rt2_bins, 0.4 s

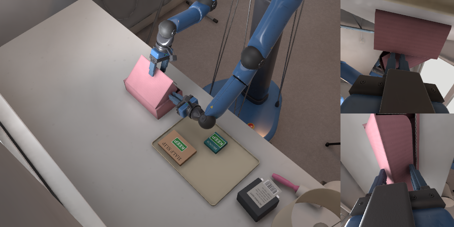R 506 -146 152, 38 -1 -92, -92 1 -38, 62. L 530 -17 97, -2 -98 -19, 100 -2 1, 13. Base. Camera 1125 766 1455, -32 -45 -84, -73 67 -8

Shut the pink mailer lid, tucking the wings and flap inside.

0 127 128 126 128 121 128 87 128 128 128 128 128 128 221 128 128 128
